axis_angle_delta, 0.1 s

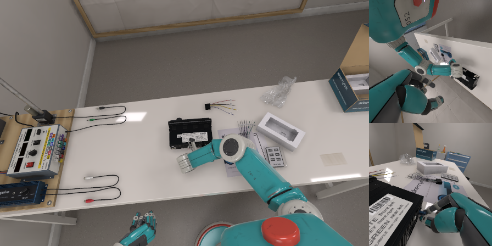R 346 -271 24, 35 -57 -74, -83 -56 4, 0, tips 10 25 82, 11 35 83, 4 29 45, -6 27 40, -14 27 36. L 312 57 288, 66 -52 -54, 68 73 13, 10, tips 9 -17 82, 10 -45 83, 4 -29 49, -6 -27 44, -14 -25 40. Camera 181 4 808, 36 -33 -87, -77 -64 -7

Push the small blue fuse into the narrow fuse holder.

right position: -0.1 0.1 -0.1; thumb: 0.2 0.8 -0.3; index: 0.1 -0.6 -0.2; middle: 0.0 0.0 0.0; ring: 0.0 -0.1 0.1; little: 0.0 0.0 0.0
left position: 0.0 0.0 0.0; gripper: 1.0; thumb: 0.0 0.0 0.0; index: 0.0 0.0 0.0; middle: 0.0 0.0 0.0; ring: 0.0 0.0 0.0; little: 0.0 0.0 0.0
